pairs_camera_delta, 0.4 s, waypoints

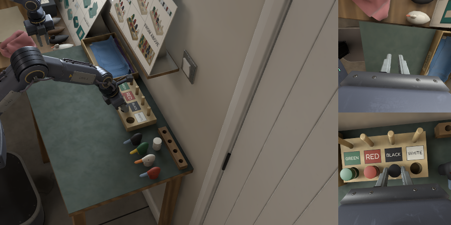R -186 -27 1710, 29 45 84, 43 72 -54, 32. L -537 -301 1784, -3 61 79, 90 -33 28, 18. Base. Camera 1362, 11 -64 -76

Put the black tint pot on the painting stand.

R: position x=+0 y=+0 z=+0 rotation rx=-0.4 ry=-0.3 rz=+0.7 grip=+14 | L: position x=+0 y=+0 z=+0 rotation rx=+0.3 ry=+0.5 rz=-0.3 grip=-1 | base forward=+0 left=+0 turn_left=+0.0
